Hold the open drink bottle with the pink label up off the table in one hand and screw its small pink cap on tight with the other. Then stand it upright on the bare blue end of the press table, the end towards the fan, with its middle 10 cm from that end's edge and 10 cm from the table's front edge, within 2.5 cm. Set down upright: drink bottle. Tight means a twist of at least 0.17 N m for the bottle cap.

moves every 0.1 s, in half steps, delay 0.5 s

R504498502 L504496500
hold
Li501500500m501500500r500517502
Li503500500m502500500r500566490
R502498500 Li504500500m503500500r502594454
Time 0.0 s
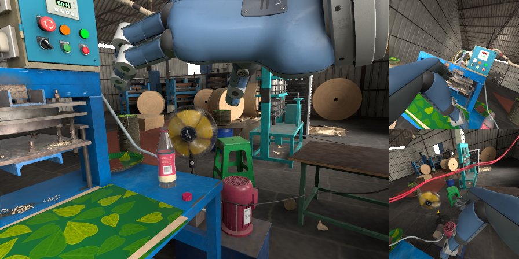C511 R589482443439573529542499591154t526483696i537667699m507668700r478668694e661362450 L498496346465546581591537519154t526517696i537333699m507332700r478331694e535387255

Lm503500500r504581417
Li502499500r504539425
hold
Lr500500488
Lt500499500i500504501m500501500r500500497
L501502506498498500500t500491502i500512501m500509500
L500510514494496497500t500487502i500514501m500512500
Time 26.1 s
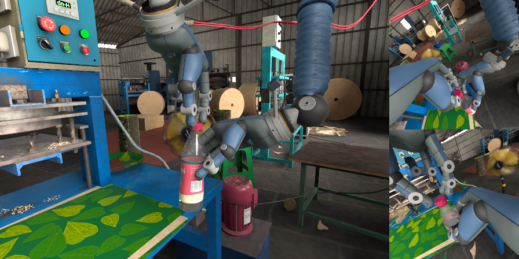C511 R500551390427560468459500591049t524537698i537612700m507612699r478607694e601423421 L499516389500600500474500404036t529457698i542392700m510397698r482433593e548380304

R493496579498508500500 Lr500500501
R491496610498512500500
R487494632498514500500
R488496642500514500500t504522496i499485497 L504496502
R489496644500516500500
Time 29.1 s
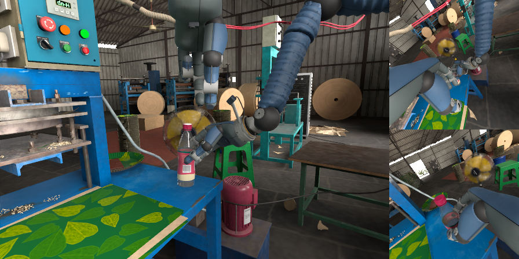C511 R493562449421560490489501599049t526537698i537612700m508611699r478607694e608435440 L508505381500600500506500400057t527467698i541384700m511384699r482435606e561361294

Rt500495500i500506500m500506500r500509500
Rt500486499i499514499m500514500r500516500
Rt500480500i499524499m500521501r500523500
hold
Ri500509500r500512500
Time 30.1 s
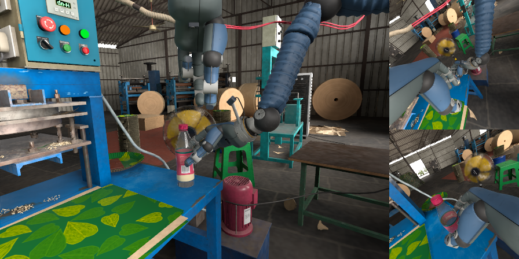C511 R493562448421560490489502599090t527518698i537635700m507631700r478630694e608435440 L508505381500600500506500400057t527467698i541384700m511384699r482435606e561361294

hold
hold
hold
hold
hold
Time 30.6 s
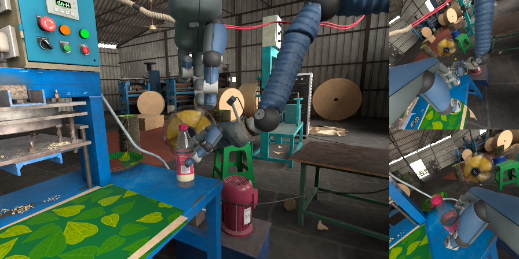C511 R493562448421560490489502599099t527512698i537638700m507637700r478637694e608435440 L508505381500600500506500400057t527467698i541384700m511384699r482435606e561361294

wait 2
R504496502
R510496501500502500500
R522494501500504500500
R546488501500506500500
R574482499500510500500
R606476492500516500500
R623472484498522500500
R624468475498524500500
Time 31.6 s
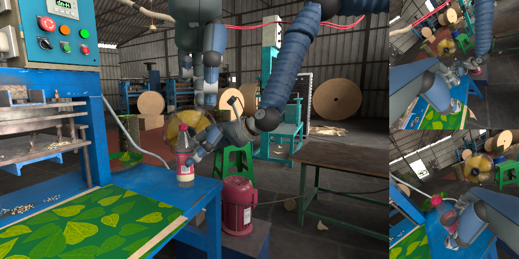C511 R494562448421560490489502599099t527512698i537638700m507637700r478637694e608435440 L508505381500600500506500400057t527467698i541384700m511384699r482435606e561361294

R610472475500522500500
R580478481500516500500
R553488488
R526494495
hold
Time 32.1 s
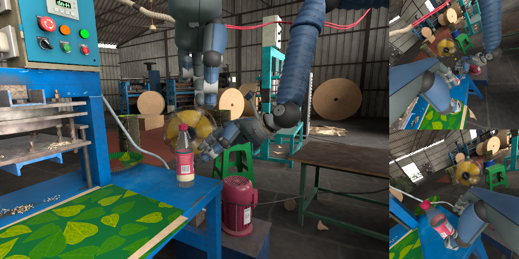C511 R511558448420560499500502600099t527512698i537638700m507637700r478637694e609429442 L508505381500600500506500400057t527467698i541384700m511384699r482435606e561361294

R504496500
L504496498
hold
hold
hold
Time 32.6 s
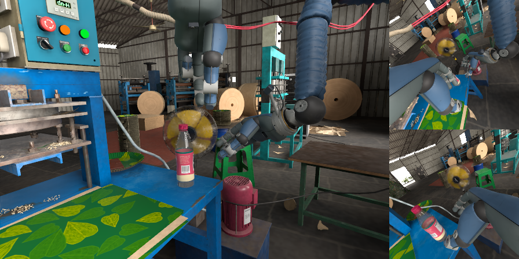C511 R525555445420560506509502600099t527512698i537637700m507637700r478637694e610424442 L508505381500600500506500400057t527467698i541384700m511384699r482435606e561362294

hold
hold
hold
hold
hold
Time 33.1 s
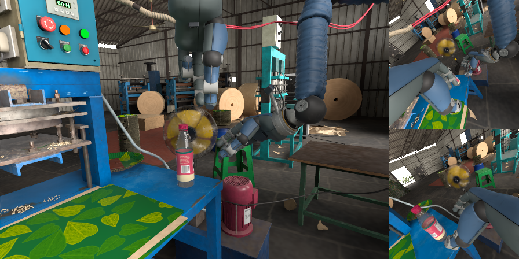C511 R525555445420560506508502600099t527512698i537637700m507637700r478637694e610424442 L508505380500600500506500400057t527467698i541384700m511384699r482435606e561361294

hold
hold
hold
hold
hold
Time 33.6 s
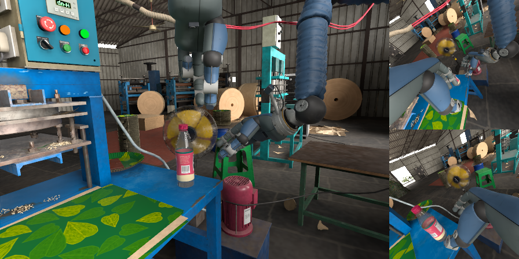C511 R525555445420560506508502600099t527512698i537637700m507637700r478637694e610424442 L508505380500600500506500400057t527467698i541384700m511384699r482435606e561361294

hold
hold
hold
hold
hold
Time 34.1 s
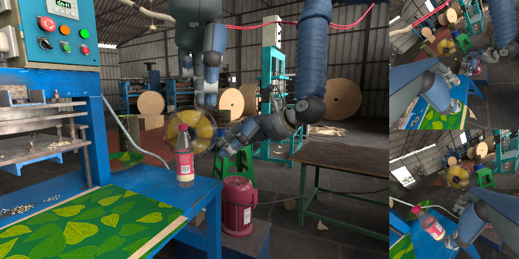C511 R525555445420560506508502600099t527512698i537637700m507637700r478637694e610424442 L508505380500600500506500400057t527467698i541384700m511384699r482435606e561361294

done
